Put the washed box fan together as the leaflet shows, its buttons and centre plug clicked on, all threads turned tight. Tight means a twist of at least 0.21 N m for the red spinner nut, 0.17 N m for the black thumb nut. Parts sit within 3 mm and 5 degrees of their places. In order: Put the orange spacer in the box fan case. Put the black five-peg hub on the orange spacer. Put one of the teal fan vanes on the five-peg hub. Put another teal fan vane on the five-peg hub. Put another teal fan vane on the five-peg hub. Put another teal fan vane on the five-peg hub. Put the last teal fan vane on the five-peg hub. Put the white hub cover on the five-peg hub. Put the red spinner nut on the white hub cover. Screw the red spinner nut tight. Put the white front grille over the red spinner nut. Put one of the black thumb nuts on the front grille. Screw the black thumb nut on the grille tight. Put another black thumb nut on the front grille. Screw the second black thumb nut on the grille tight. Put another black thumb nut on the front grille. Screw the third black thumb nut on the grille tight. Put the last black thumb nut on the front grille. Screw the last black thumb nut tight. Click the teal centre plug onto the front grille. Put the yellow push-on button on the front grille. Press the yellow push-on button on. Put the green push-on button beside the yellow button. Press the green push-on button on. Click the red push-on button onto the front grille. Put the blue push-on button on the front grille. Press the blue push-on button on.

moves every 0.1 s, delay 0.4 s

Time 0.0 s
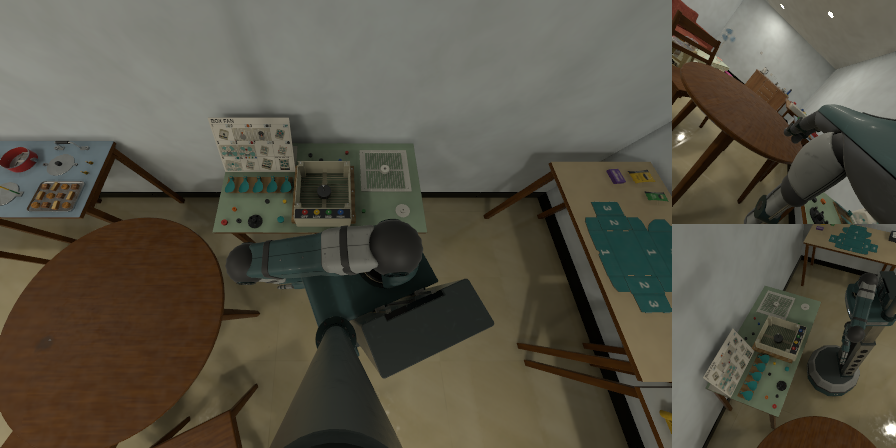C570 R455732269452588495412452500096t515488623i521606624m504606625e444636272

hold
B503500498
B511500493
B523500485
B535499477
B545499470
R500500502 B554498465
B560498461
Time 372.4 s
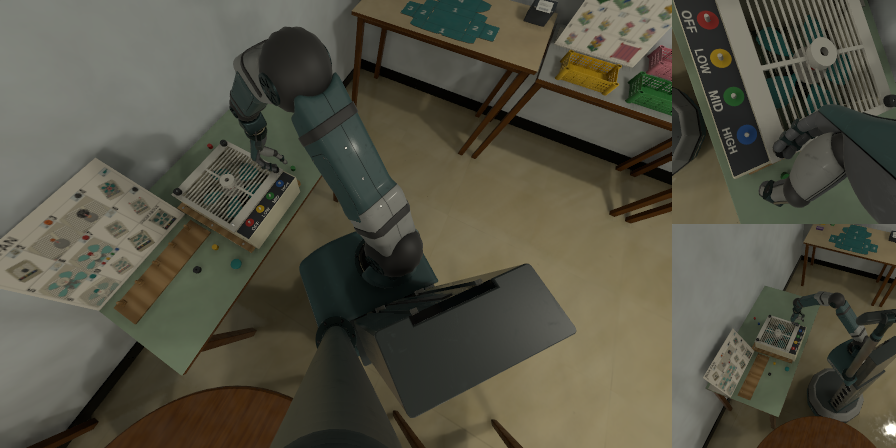C570 R444669369560580493420560510039t515518624i524572625m507573625e482554323

R501507500499516499500i501516500m499514503
Ri501517500
Rm499515502
R501507501499505499500i501517500
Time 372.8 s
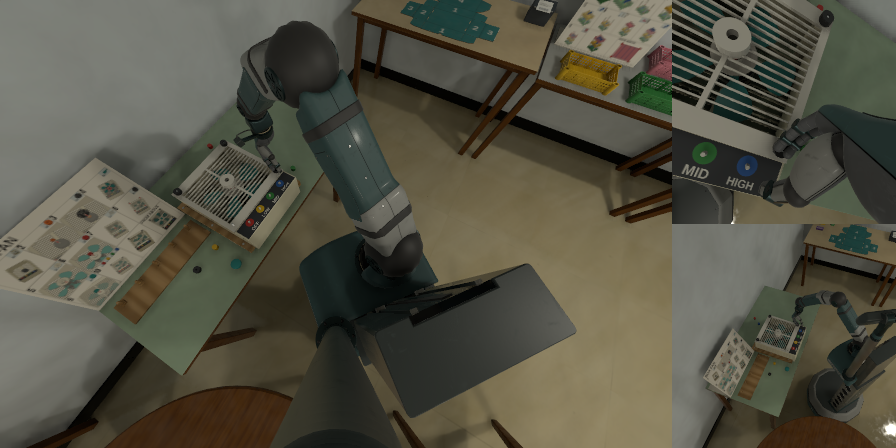C570 R442669365535581452453559565040t515518624i523572625m507573625e484553323

R499507500498525499500i502517500m499515502
R498507500498548499500i502518500m499516502
R497508500499560499500m499516503
R496508501499562500500
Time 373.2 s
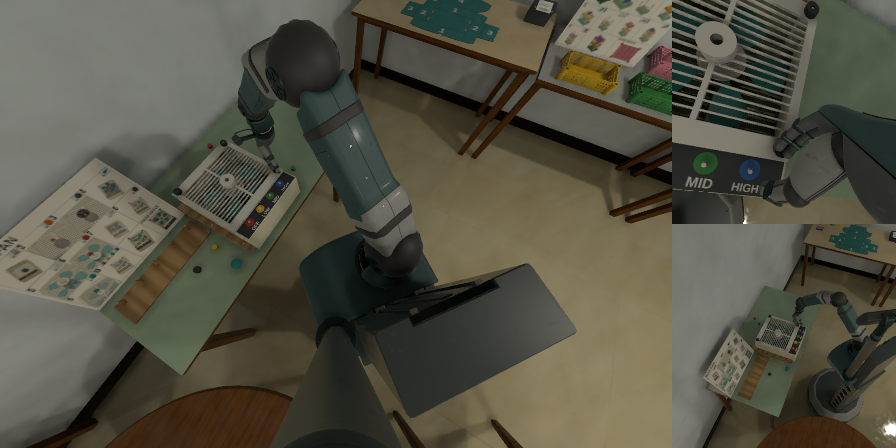C570 R442669365531581450457559568041t515518624i523574625m507574625e485553323

R496508502499562499500i503517501
R497508503498562499500i503518501m499516503
R497508503499562499500m500516503
R498509504499563500500i504518500
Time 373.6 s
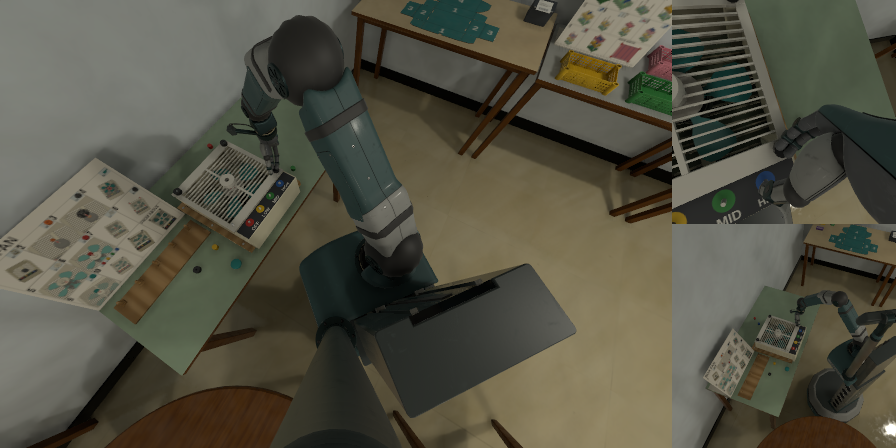C570 R438669365493580441507559580042t515518624i523575625m506575625e486551323

R499509504499562500500
R499509505499562499500m500516502
R500509505499562499500i504517500
R501508505499558500500
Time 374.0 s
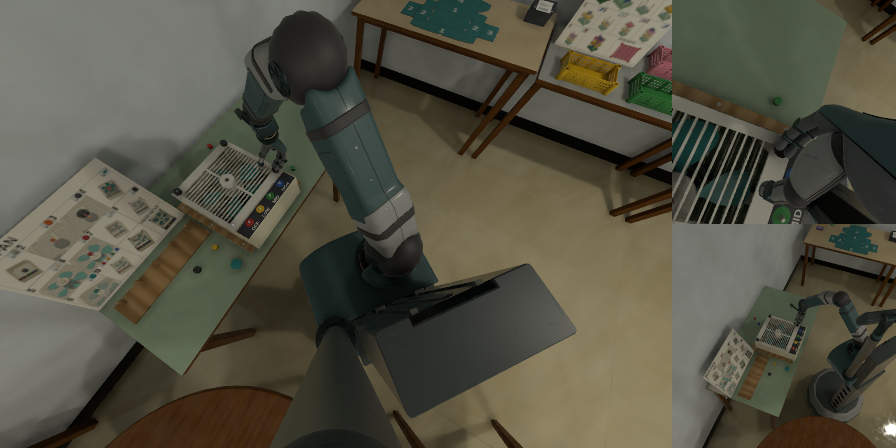C570 R435669367449580467566560545043t515518624i523576625m506576625e487549320

R501500503500537500500
R500492501500511500500i504516500m500514502
R500493498500479500500m500510501
R500497496500454500500i502505500m500503500
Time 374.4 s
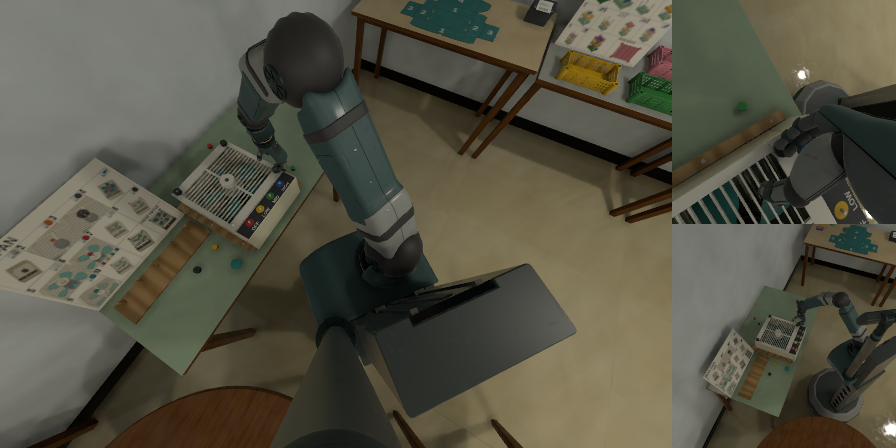C570 R435669371443580518576560476044t515518624i523577625m506577626e486549319

R500499496500442500500i498490500m500491499
R500499496500439501500i497485500m500487498
R502500495500439501500i497487500m500489498
R503500495500440500500m500494499
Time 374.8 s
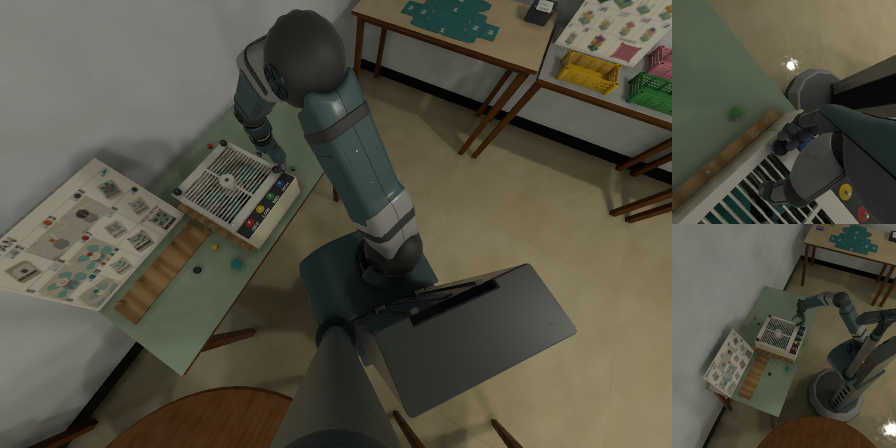C570 R435666370443580517577560477058t515518624i527592625m506590627e487548317

R503500496500440500500i499497500
R504500497500439500500
R505500498500439500500
R505500499500440500500
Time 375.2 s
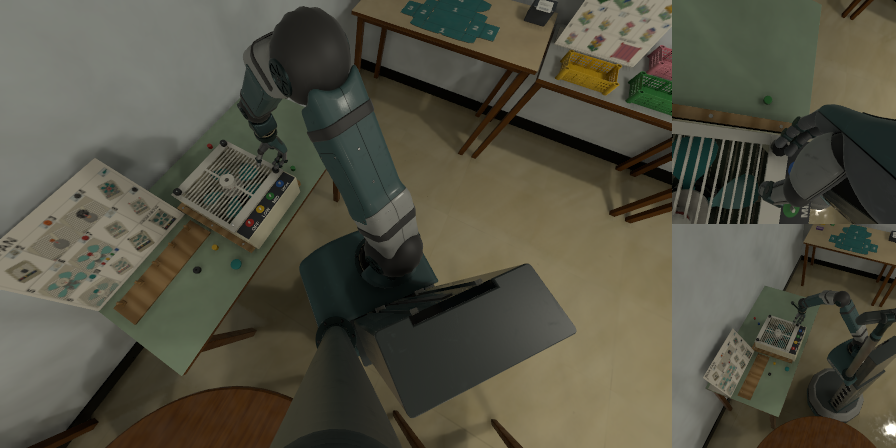C570 R436666366450580466566560545045t515518624i524578626m506578625e488548318

R505501500500440500500
R505501501500439500500
R505500502500440500500
R505500503500440500500
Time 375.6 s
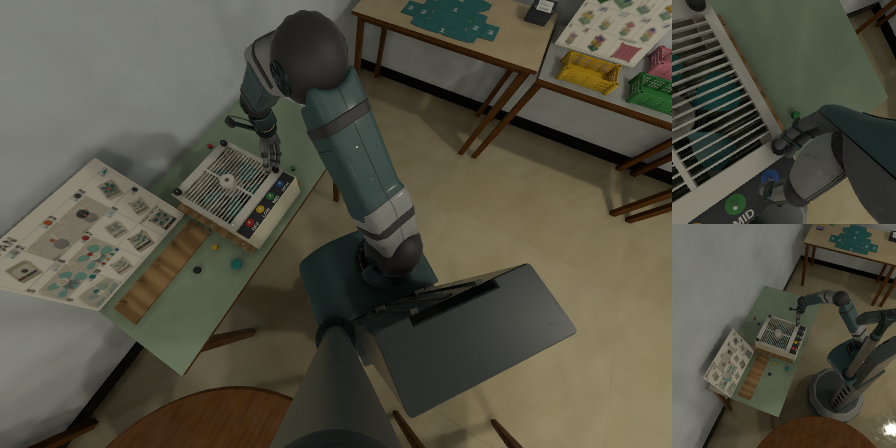C570 R439666364495580440507560579043t515518624i524576626m506576625e488550320

R503500504500440500500
R502500505500439500500
R501500505500439500500
R500500505500439500500
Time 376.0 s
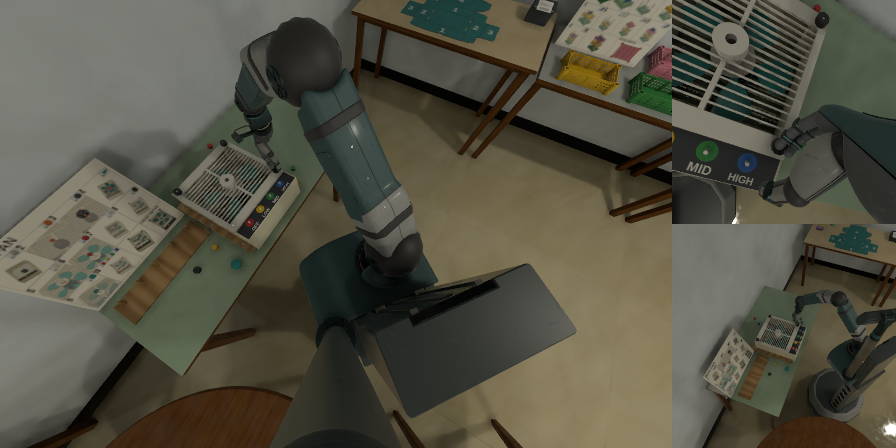C570 R443666365543580457443560556043t515518624i524576626m506576625e486552322

R499500505500439500500
R498500505500440500500
R497500504500440500500
R497500503500440500500
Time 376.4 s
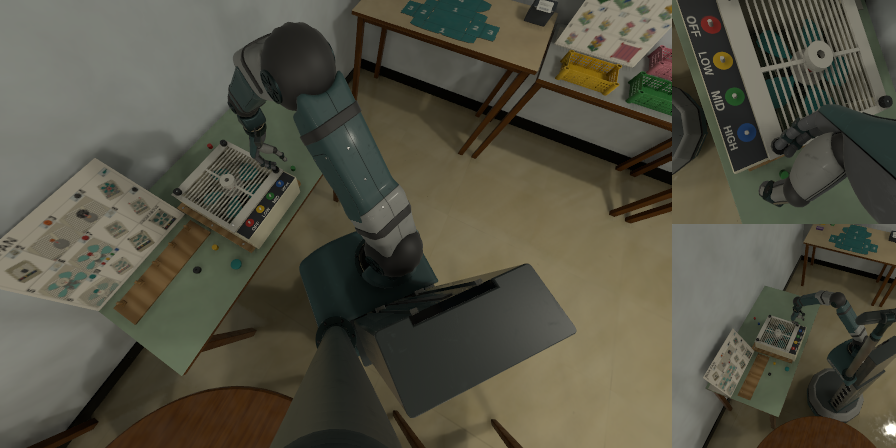C570 R444666369560580507421560491043t515518624i524576626m506576625e484553321

R496500502500439500500
R495500501500439500500
R495500500500440500500
R495502499500444500500
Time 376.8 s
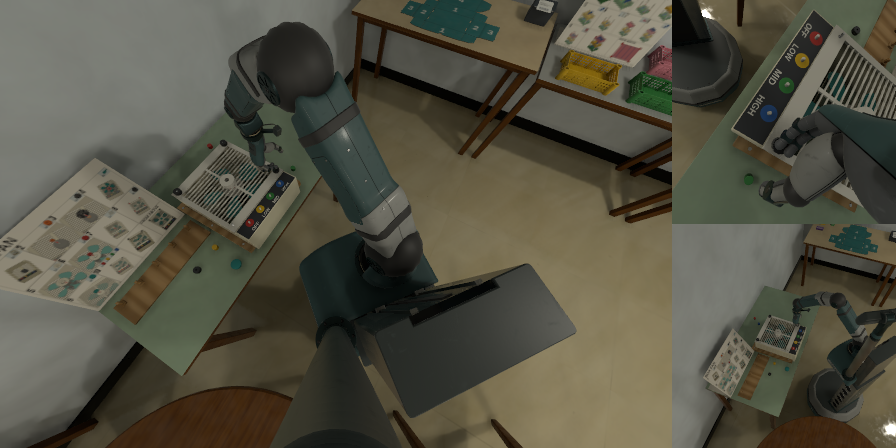C570 R442666373533580551457560433043t515518624i524576626m506576625e483552319

R497509500500464500500
R499517500500490500500
R502514501500522500500
R503507502500547500500
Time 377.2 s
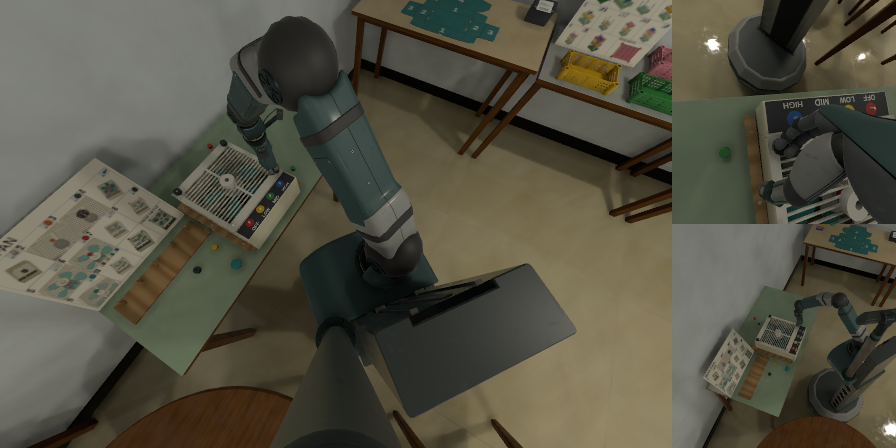C570 R438666374482580558524560424043t515518624i524576626m506576625e485549317

R503506502500559500500i501506501m501505502
R504506502500562500500i501507501m501506502
R504506501501562500500i501508501m501507502
R504506500501558500500i501509501m500508502
